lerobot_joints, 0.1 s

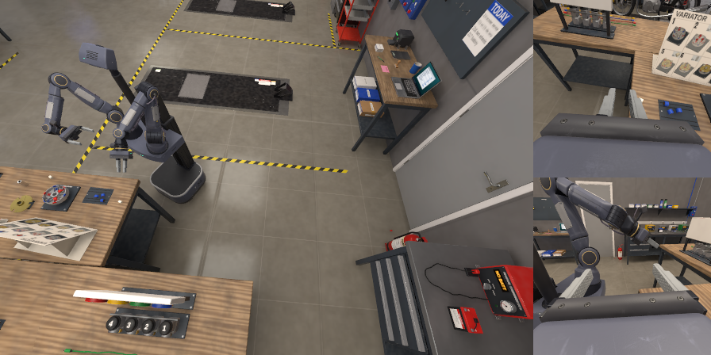R joints 25 19 26 109 53 88 54, 345 -60 1185, -31 95 -7, 94 32 9, 110. L joints 40 -26 45 133 111 -30 83, 399 296 1149, 74 42 -53, 50 -87 0, 24. Torso joints 524. Base. Camera 556 1341 2279, -45 -20 -87, -49 87 6
{"right_j1.pos": 24.6, "right_j2.pos": 18.6, "right_j3.pos": 25.5, "right_j4.pos": 108.5, "right_j5.pos": 53.4, "right_j6.pos": 88.0, "right_j7.pos": 53.8, "right_grip.pos": 100, "left_j1.pos": 40.3, "left_j2.pos": -25.9, "left_j3.pos": 45.1, "left_j4.pos": 133.4, "left_j5.pos": 111.0, "left_j6.pos": -29.6, "left_j7.pos": 82.7, "left_grip.pos": 22, "t1.pos": 524.5, "forward.pos": 0.0, "left.pos": 0.0, "turn_left.pos": 0.0}

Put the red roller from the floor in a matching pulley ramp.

{"right_j1.pos": 24.6, "right_j2.pos": 18.5, "right_j3.pos": 25.5, "right_j4.pos": 108.6, "right_j5.pos": 53.4, "right_j6.pos": 88.0, "right_j7.pos": 53.8, "right_grip.pos": 100, "left_j1.pos": 40.3, "left_j2.pos": -26.0, "left_j3.pos": 45.0, "left_j4.pos": 133.4, "left_j5.pos": 111.1, "left_j6.pos": -29.6, "left_j7.pos": 82.6, "left_grip.pos": 22, "t1.pos": 524.5, "forward.pos": -22.5, "left.pos": 57.0, "turn_left.pos": 2.2}
